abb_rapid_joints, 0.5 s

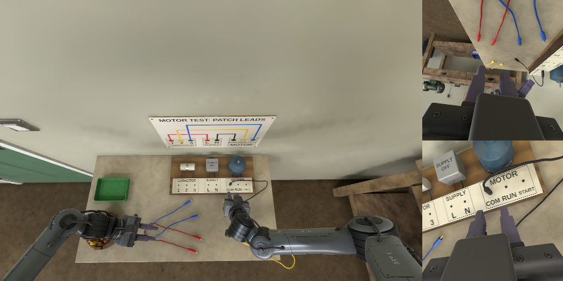R joints 26 33 -107 102 43 -64 74, 298 -94 933, 55 2 -83, -12 -99 -11, 27. L joints -28 47 -10 106 -69 -4 167, 158 222 989, -15 -69 -71, 98 -21 0, 26. Torso joints 700. Base. Head 0 69. Camera 216 0 1807, 36 0 -93, 0 -100 0
T_ROB_R: MoveAbsJ [25.8,32.9,-107.4,101.5,42.7,-64.2,74.4], vmax, fine, tool0;
T_ROB_R: g_MoveTo 26.5;
T_ROB_L: MoveAbsJ [-28.3,47.1,-9.6,105.9,-68.8,-3.8,166.9], vmax, fine, tool0;
T_ROB_L: g_MoveTo 25.6;
Set_torso [699.6];
Set_base [0.0,0.0,0.0];
Set_head [0.0,68.7];

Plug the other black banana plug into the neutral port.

T_ROB_R: MoveAbsJ [1.3,36.7,-58.3,106.5,-18.8,-60.1,106.7], vmax, fine, tool0;
T_ROB_L: MoveAbsJ [-28.2,47.0,-9.6,105.9,-68.8,-3.9,166.9], vmax, fine, tool0;
Set_base [-0.1,0.2,0.0];
